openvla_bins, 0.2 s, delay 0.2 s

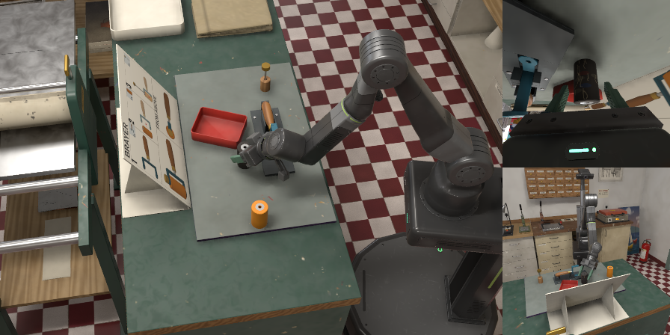R -19 -46 1825, -49 5 87, -71 56 -43, 68. Base. Camera 1492, 1 -60 -80

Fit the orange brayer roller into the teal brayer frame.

142 130 101 128 125 124 176 128 128 128
